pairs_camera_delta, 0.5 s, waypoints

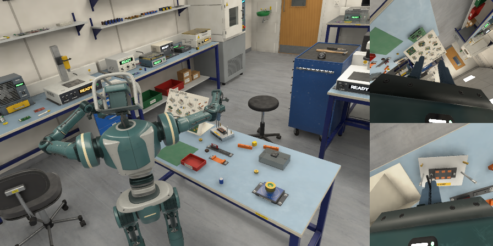R 251 -31 1965, 12 86 49, 63 32 -71, 3. L -481 -80 1751, 55 8 83, -34 -89 31, 36. Base. Camera 1883, -12 -86 -50

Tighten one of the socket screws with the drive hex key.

R: position x=+1 y=+5 z=+3 rotation rx=+0.0 ry=+0.1 rz=+0.1 grip=-3 | L: position x=+0 y=+0 z=+0 rotation rx=-0.2 ry=+0.1 rz=-0.3 | base forward=+0 left=+0 turn_left=+0.0
